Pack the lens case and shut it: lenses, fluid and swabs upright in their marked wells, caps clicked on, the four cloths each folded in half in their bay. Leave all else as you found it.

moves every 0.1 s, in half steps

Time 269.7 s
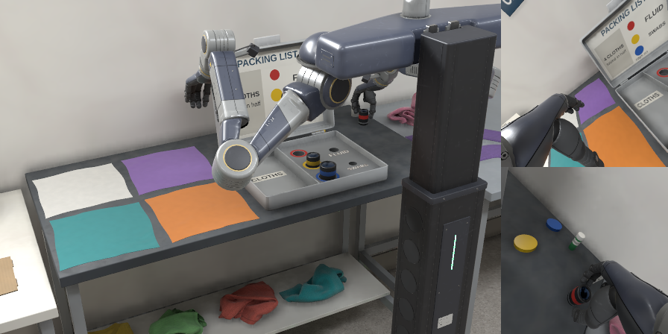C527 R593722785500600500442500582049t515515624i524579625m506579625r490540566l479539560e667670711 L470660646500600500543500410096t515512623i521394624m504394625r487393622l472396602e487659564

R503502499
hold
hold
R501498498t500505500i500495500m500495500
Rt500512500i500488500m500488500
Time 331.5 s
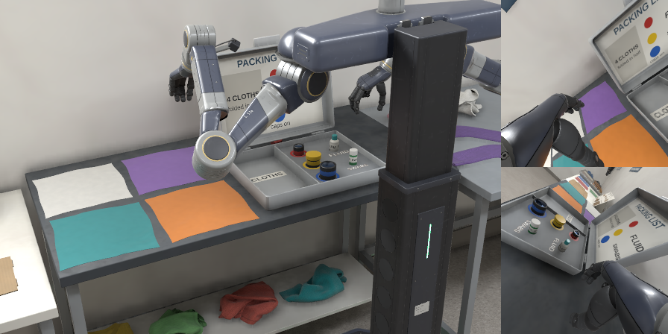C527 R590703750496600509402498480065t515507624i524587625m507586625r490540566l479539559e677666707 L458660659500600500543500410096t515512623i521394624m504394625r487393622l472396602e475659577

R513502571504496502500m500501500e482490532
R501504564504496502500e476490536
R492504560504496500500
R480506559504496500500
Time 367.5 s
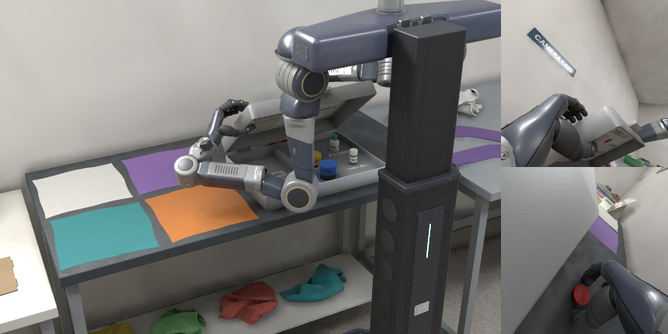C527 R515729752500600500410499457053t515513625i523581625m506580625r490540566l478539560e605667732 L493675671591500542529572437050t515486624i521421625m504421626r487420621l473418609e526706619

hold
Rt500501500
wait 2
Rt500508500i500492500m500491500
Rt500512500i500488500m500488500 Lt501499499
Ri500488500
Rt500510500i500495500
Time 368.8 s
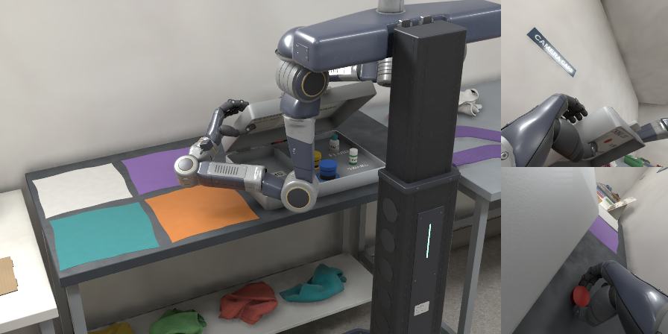C527 R515729752500600500410500457032t515521624i523568625m506567625r490540563l479539557e605667732 L493675671591500542529572437050t515486624i521421625m504421626r487420621l473418609e526706619

Rt503529491i498485496m499487495r500500497l501500498
Rl501500498 Lt500498500
Rt503528492m500488496r500500497l500500498
Rt502526493i499486496r500500497l500500498
Rt502524494i499487497m500489497l500500498
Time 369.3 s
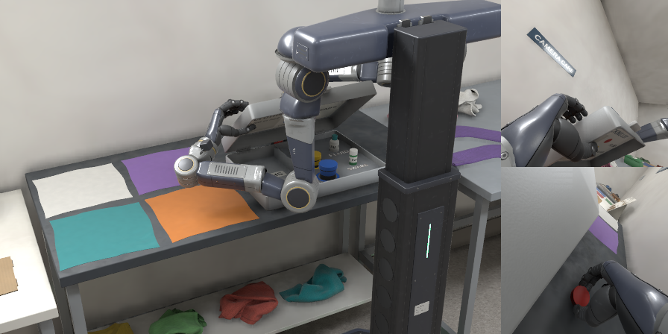C527 R515729752500600500410500457032t515521624i523568625m506567625r490540560l479539554e605667732 L493675671591500542529572437050t515486625i521421625m504421626r487420621l473418609e526706619

Rt502522495i499488497m500490497r500501498l500501498
R503492499t502519496i499490498m500492498r500501498l500501498
R504478500t501516497i499492498m500493498
R509466504t501510498i499495499m500496499r500501499l500501498
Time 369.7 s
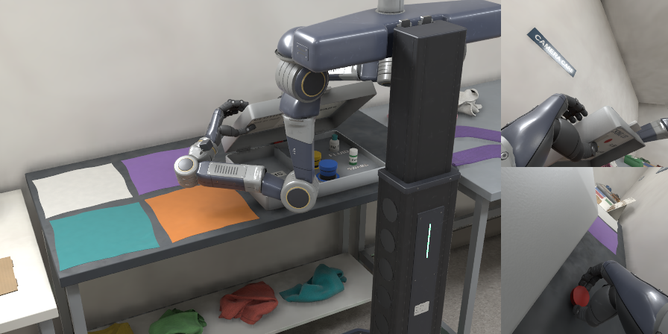C527 R515727752500600500410500457032t515521624i524568626m506567626r490540557l478540552e606666733 L493675671591500542529572437050t515486625i521421625m504421626r487420621l473418609e526706619

R518466508t501509499
R532470516r499502499l500501499e527486514
R548476525t501511498e538488514 Lt500497499
R562480533t501512498i499494499m500495498e545492511
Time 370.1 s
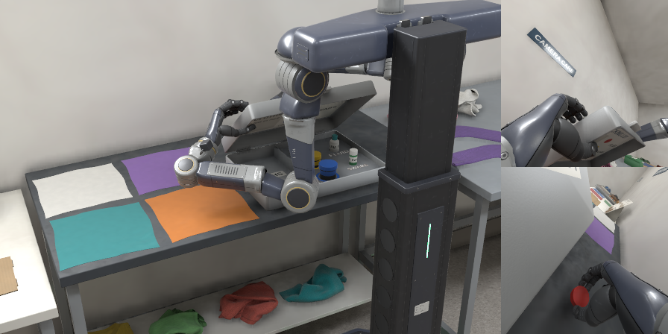C527 R522721756500600500410500457033t515520625i524568626m506567626r490542556l478541551e612664735 L493675671591500542529572437050t515486625i521421625m504421626r487420621l473418609e526707619

R572482535r500501500
R578482537t501512498i499493498 Lt500498500
R578484537
R575484534
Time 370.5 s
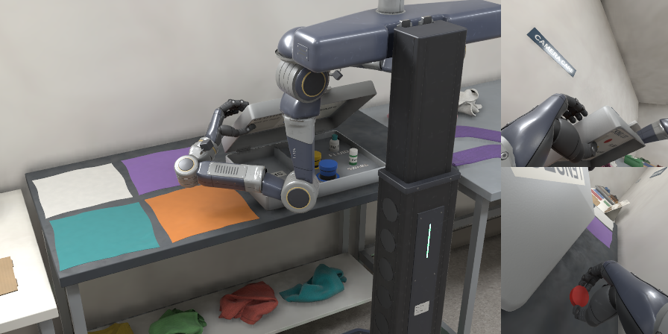C527 R538717764499600500410499457033t515520625i523568625m506567625r490543556l478542551e624664736 L493675671591500542529572437050t515485624i521421625m504421626r487420621l473418609e526707619

R572482530500504500500t501513497
R573480527500506500500t501515497i499492498m500495498e550492500
R577480524500506500500m500494498e554490497
R578480520501506498500t501516497i499491498e553492492
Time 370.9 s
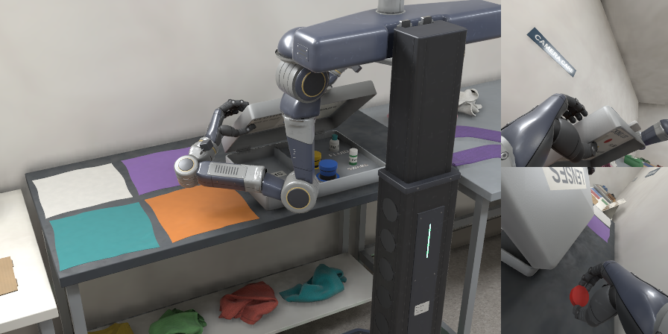C527 R555713771499600500408499460032t515521624i523569625m506567625r490543556l478542551e636663735 L493675671591500542529572437050t515485624i521421625m504421626r487420621l473418609e526707619

R578480516500506500500
R574480510498506499500
R568480505498506499500
R560482497500506500500
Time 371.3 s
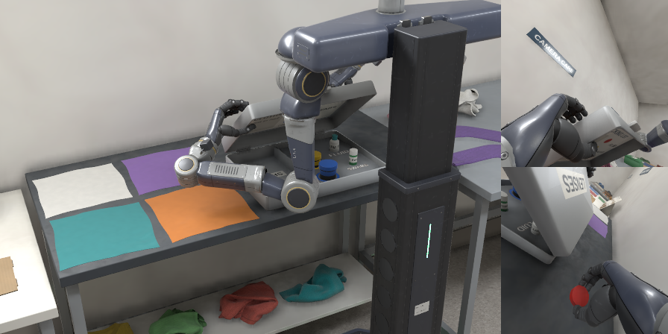C527 R571709774499600500406499465032t515521624i523568625m506567625r490543556l478542551e648663732 L493675671591500542529572437050t515485624i521421625m504421626r487420621l473418609e526707619

R551484487500508500500
R548484473501510498500e550502474
R550486458501510498500e557506463 Lt500499501
R547486450500510500500e555512456
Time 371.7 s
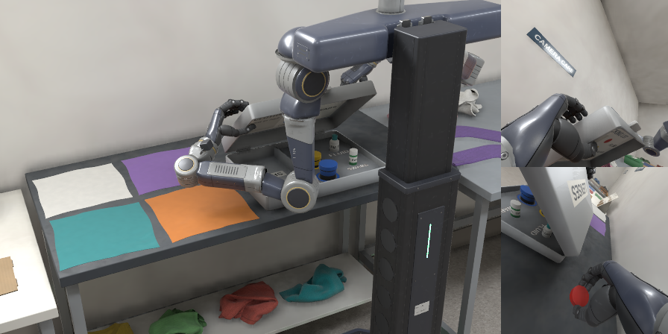C527 R582706769500600500404500471032t515521624i523568625m506567625r490543556l478542551e660664725 L493675671591500542529572437050t515486624i521421625m504421626r487420621l473418609e526707619

R542488448498508499500t502518496i499490497m500493497e547514457
R530492454498506499500t502520495i499489497m500492497e535512463 Lt500498500
R519496465t502521495i499488497m500491497e524508473
R511496479500502500500t502519496i499490498m500493498
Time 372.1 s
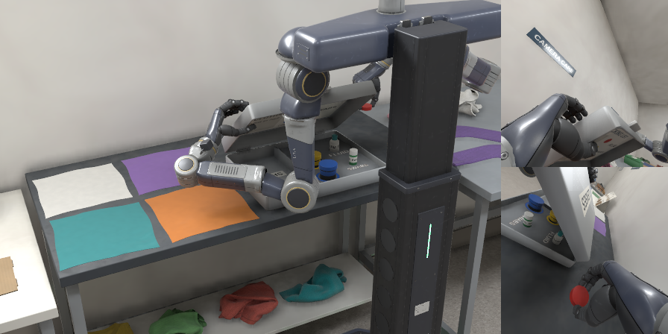C527 R590704759500600500403500476032t515521624i524568625m506566625r490543556l478542551e668667716 L493675671591500542529572437050t515486625i521421625m504421626r487420621l473418609e526707619

Rt502516497i499491498m500494498
Ri498491498
Rt502515497 Lt500498499
R501500498t501514497m500495498
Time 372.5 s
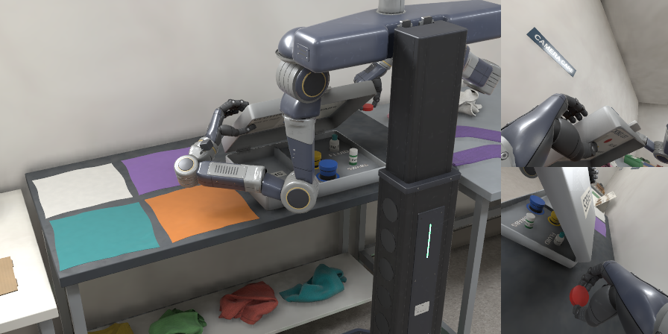C527 R590704758500600500403500477032t515521624i524568626m507567625r490543556l478542551e669667716 L493675671591500542529572437050t515486625i521421625m504421626r487420621l473418609e526707619

Ri499492498 L500498500t500497499
L497494501498500499500
L496490505494500498500
L494488508493500497500
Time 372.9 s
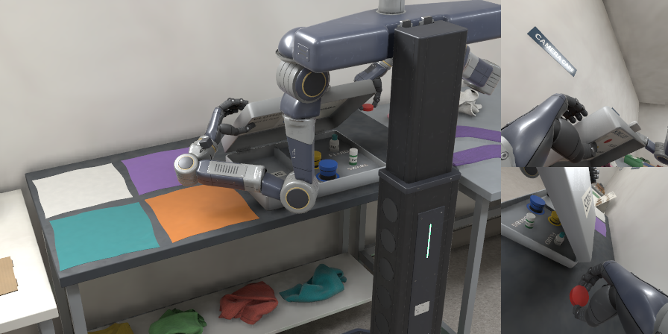C527 R590704758500600500403500477032t515521624i524569626m507567625r490543556l478542551e669667716 L492674672591500542530570435050t514486624i521421625m504421626r487420621l473418609e526707618

L493488512491500496500t501498500
L491484516489500495500
Rt502515497i499491498m499494498 L490482519487500495500
L489482521487500495500
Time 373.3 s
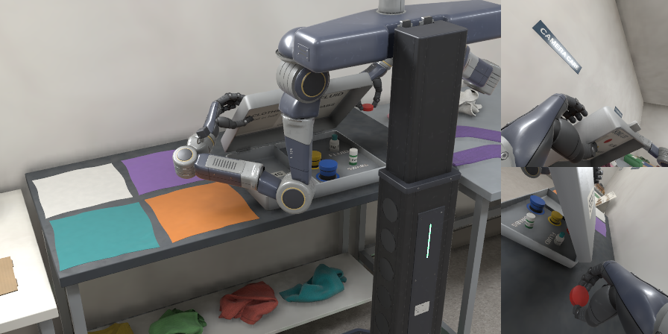C527 R590704758500600500403500477032t515521624i524568626m506567625r490543556l478542551e669667716 L491671676591500542532564430050t515486624i521421625m504421626r487420621l473418609e523706617

L486482522485498494500t501497500
L485482524485498494500t501497501
L487482525486500492500
L486484527486500492500
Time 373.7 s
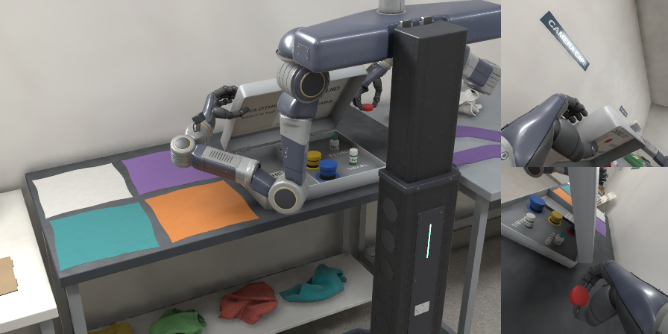C527 R590704758500600500403500477032t515521624i524569626m506567625r490543556l478542551e669667716 L488667682591500542535554423050t515486625i521421625m504421626r487420621l473418609e518706616

L486484529483500493500
L486484529483500493500t500498500
L486486529483500493500
L485488531483500493500
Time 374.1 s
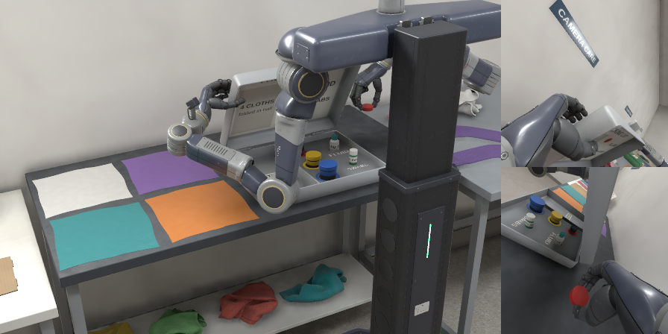C527 R590704758500600500403500477032t515521624i524569626m506567625r490543556l478542551e669667716 L485664689591501541537542417049t516485625i521421625m504421626r487420621l473418609e511704614

L485488531484498491500t499498499
L485490531484498491500
L485492531483500493500t499499499
L484492532483500493500
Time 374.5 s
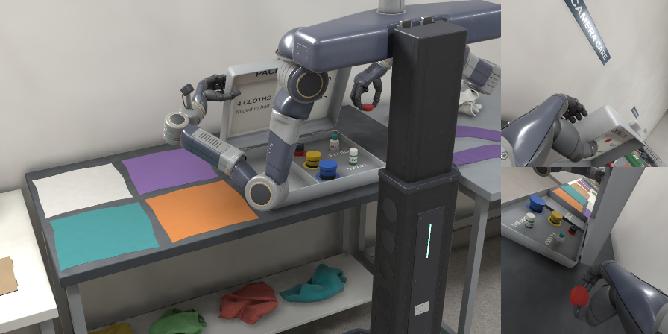C527 R590704758500600500403500477032t515521624i524569626m506567625r490543556l478542551e669667716 L481661696591500542540528413049t515485624i521421625m504421626r487420621l473418609e504702614

L484494532483500493500
L485494531483500493500t499499500e462482497
L485496531484498491500e462482497
L484498532486498492500
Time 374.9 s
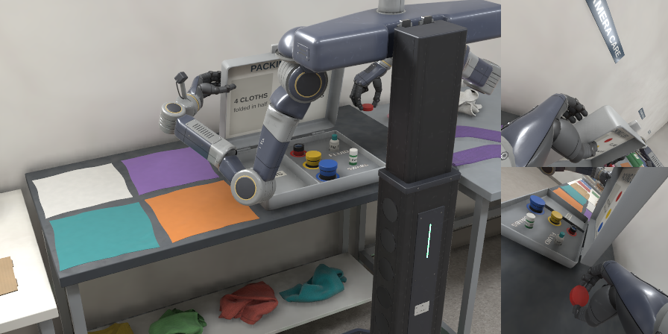C527 R590704758500600500403500477032t515521624i524569626m506567625r490543556l478542551e669667715 L478660704591500542541514410050t515485624i521421625m504421626r487420621l473418609e495699613

L485498531485500494500
L486500529485500494500
L486502527485500494500
L488502528485500494500
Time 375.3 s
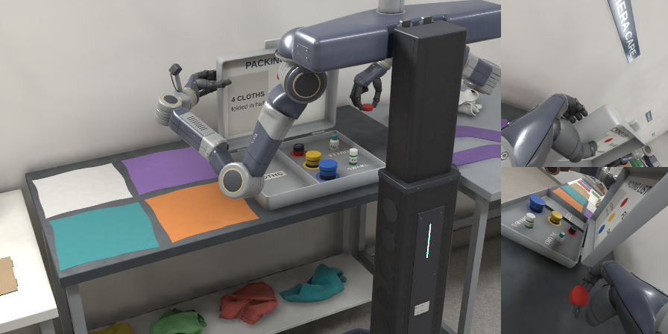C527 R590704758500600500403500477032t515521624i524569626m506567625r490543556l478542551e669667715 L474661711591500542542502409049t515485624i521421625m504421626r487420621l473418609e488695615

L489502526487500495500t500500501
L488502523487500495500
Rt501514497i498490497m501495498 L489502521489498495500t500501500
L492502518491498496500
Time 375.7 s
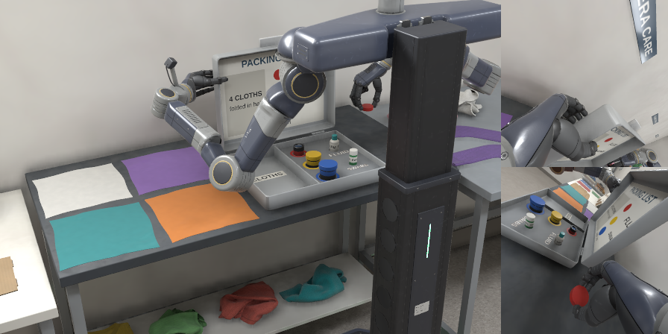C527 R590704758500600500403500477032t515521624i524568626m506567625r490543556l478542551e669667715 L471661717591501542542491409050t515485625i521421625m504421626r487420621l473418609e483692617

L495502513492500494500
Rt501517497 L495502511493500497500
Rt501519496i499490497m500494498 L496502509494500498500
L497502507496500498500
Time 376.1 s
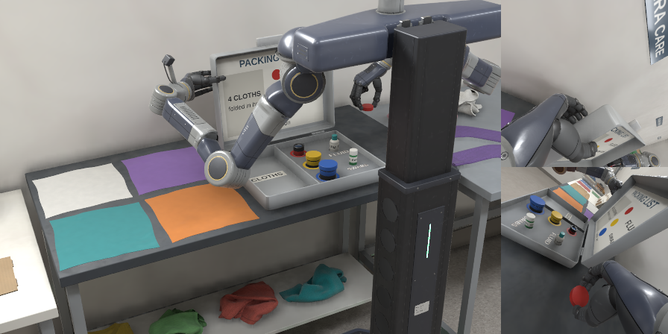C527 R590704758500600500403500477032t515520624i523568625m507566625r490543556l478542551e669667715 L470662720591500542541485410050t515486624i521421625m504421626r487420621l473418609e480690619

L498500506496500498500
L498500504
hold
hold
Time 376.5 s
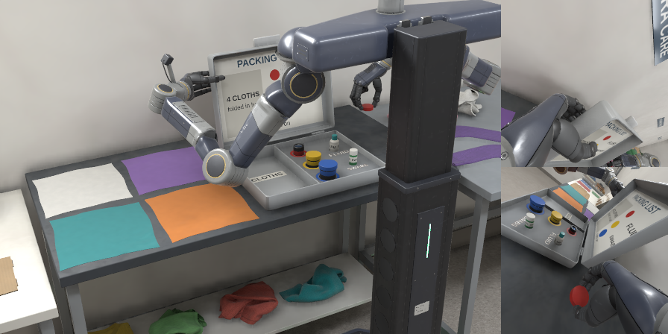C527 R590704758500600500403500477032t515520624i523568625m507566625r490543556l478542551e669667715 L469662721591500542541483410050t515486624i521420625m504421626r487420621l473418609e479689619

hold
L501500498
R500498496
R498496484500504500500
R494496469500508500500
R488494451500510500500
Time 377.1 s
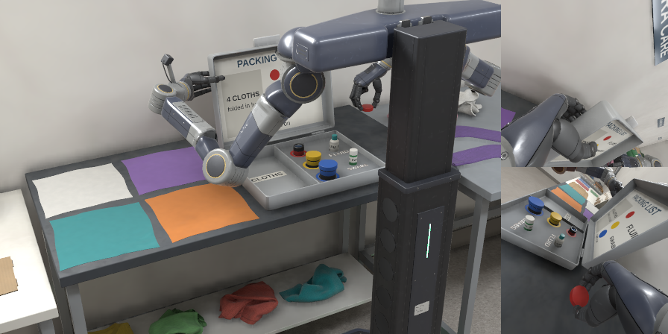C527 R589703755500600500402500480032t515520624i523568625m507566625r490543556l478542551e670669714 L469663721591500542541483410050t515486624i521420625m504421626r487420621l473418609e479689619

R482494440500514500500
R475492435500516500500
R471492436499518502500t503518496m499494498e507512479 L501498498
R464496441499518502500t503521495i498489497m499493498e501510487
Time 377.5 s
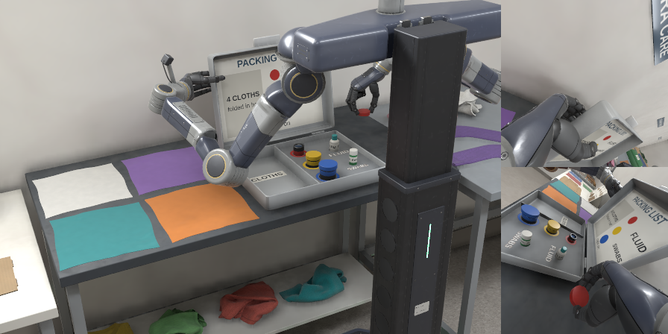C527 R584702741499600500400499492032t515520624i523568625m507566625r490543556l478542551e672672707 L469663721591500542541483410050t515486624i521420625m504421626r487420621l473418609e479689619

R458498450498518499500t503519496m499494498
R453498458498518499500t503520496m500493498
R446498464500516500500
R441498464500516500500
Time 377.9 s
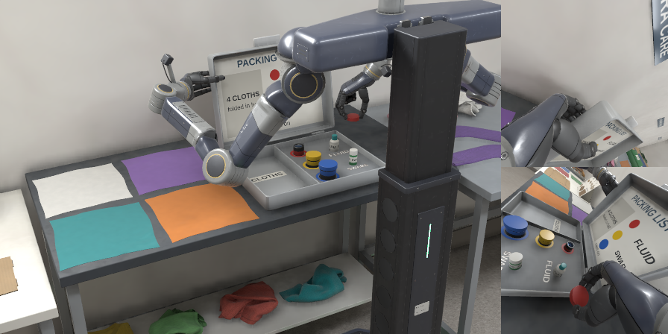C527 R573702732500600499400500505032t516520625i523568625m506566625r490543556l478542551e669675709 L469663721591500542541483410050t515486624i521420625m504421626r487420621l473418609e479689619

R439500465500516500500t501520495i499489497
R439500465501516503500t501519496m500494498
R439500465501518503500
R439500465500518500500t501518496
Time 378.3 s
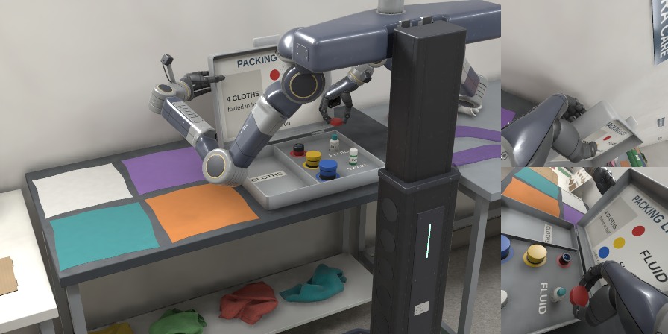C527 R559702725499600500402499518032t516520625i523568625m507566625r490543556l478542551e658678716 L469663721591500542541483410050t515486624i521420625m504421626r487420621l473418609e479689619

R438502467500516500500t501517496i499490497m500495498
R438506472i499490498e435502531
R437510475
R437514480
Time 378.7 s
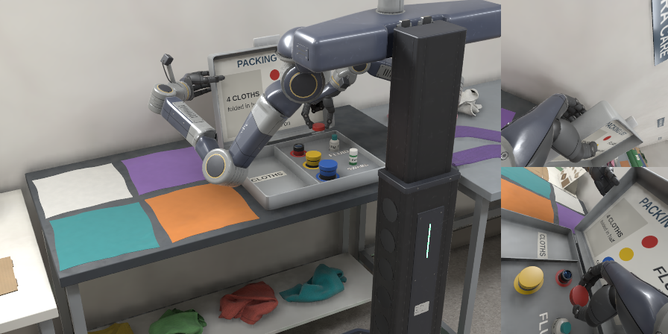C527 R545703718500600500403500525032t515521624i523569625m507567625r490543556l478542551e643679723 L469663721591500542541483410050t515486624i521420625m504421626r487420621l473418609e479689619

R439520481
R449524483t501515497
R463524484
R479520489
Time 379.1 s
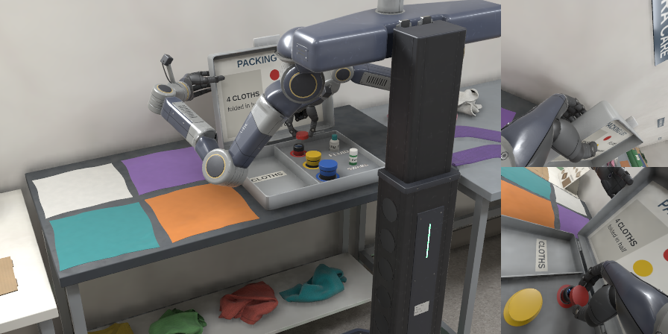C527 R533709715500600500403500525032t515521624i523569626m507567625r490543556l478542551e632681724 L469663721591500542541483410050t515486624i521420625m504421626r487420621l473418609e479689619

R488516493
R495508496i499490497
hold
hold
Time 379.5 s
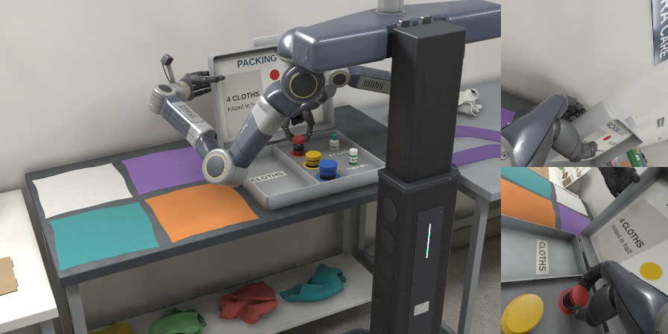C527 R531711714500600500403500525032t515521624i524568625m507567625r490543556l478542551e630682724 L469663721591500542541483410050t515486624i521420625m504421626r487420621l473418609e479689619

hold
hold
R503502499t501517496
R504504502
R503506503
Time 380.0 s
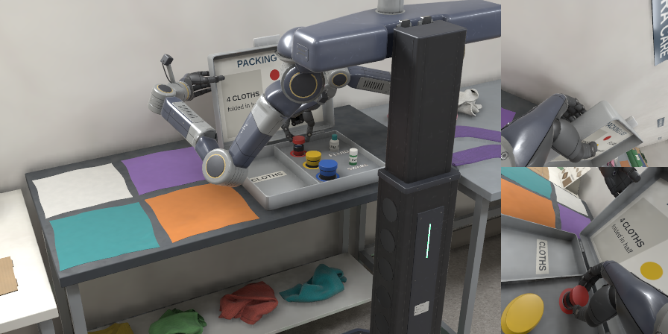C527 R531711714499600500403499525032t515521624i524568625m507567625r490543556l478542551e631682723 L469663721591500542541483410050t515486624i521420625m504421626r487420621l473418609e479689619

R504508502i498489497
R503508499m499494498
R503508499e501498503
R503506499
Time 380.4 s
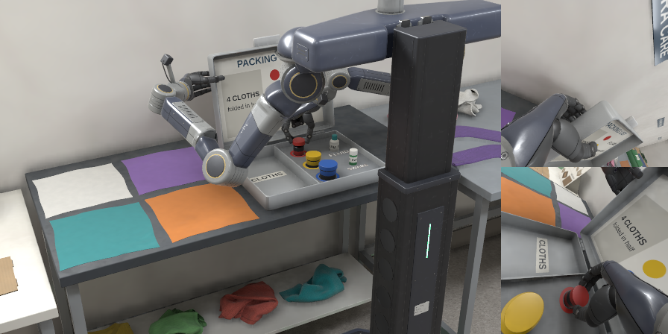C527 R531713714499600500403500525032t515521624i523568625m506567625r490543556l478542551e631683723 L469663721591500542541483410050t515486624i521420625m504421626r487420621l473418609e479689619

R503504499
R503504499
R503506499t502518496m500493498
R503506499
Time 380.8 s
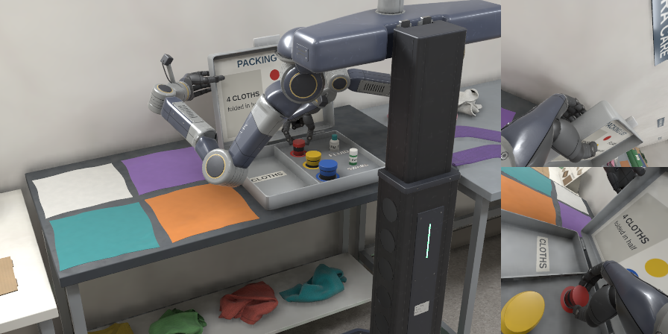C527 R531715714499600500403499525032t515521624i523568625m506567625r490543556l478542551e632683723 L469663721591500542541483410050t515486624i521420625m504421626r487420621l473418609e479689619

R503504499
R503504499
R503506499
R503506499
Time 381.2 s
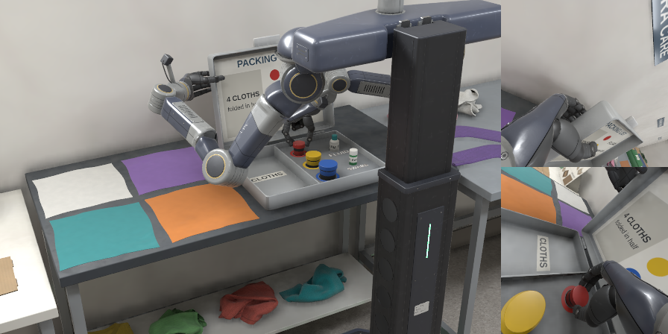C527 R531716714499600500403500525032t515521624i523568625m506567625r490543556l478542551e632683722 L469663721591500542541483410050t515486624i521420625m504421626r487420621l473418609e479689619

R503504499
R503504499
R501504498
R501506498
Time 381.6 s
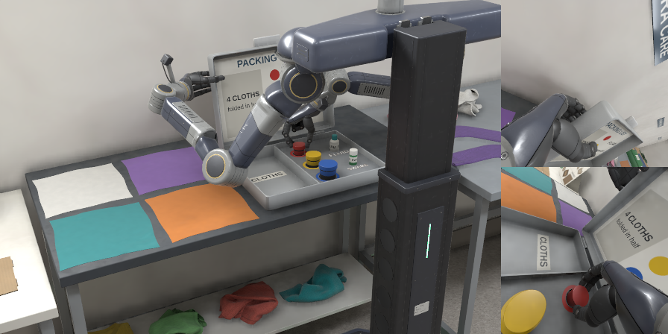C527 R531717714499600500403499525032t515521624i523568625m506566625r490543556l478542551e632684722 L469663721591500542541483410050t515486624i521420625m504421626r487420621l473418609e479689619

R503506499t502520496i499488497m500493498
R503506499t502523494i499487496m500492497
Rt502525494i499486496m500491497
hold
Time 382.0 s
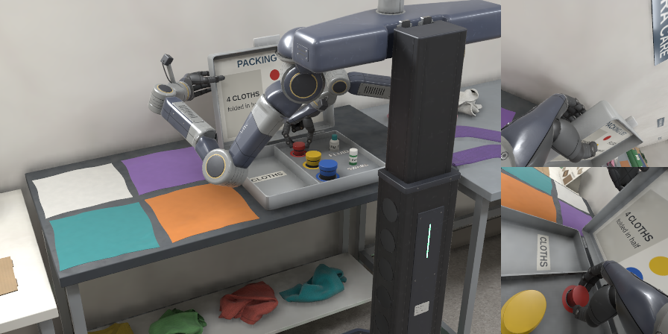C527 R531717714499600500403499525031t515521624i524568625m506566625r490543556l478542551e632684721 L469663721591500542541483410050t515486624i521420625m504421626r487420621l473418609e479689619

hold
Rt504536487i497481493m500486494
Rt506545481i497476491m499481492
R503508499t506546480i497475491m499480491
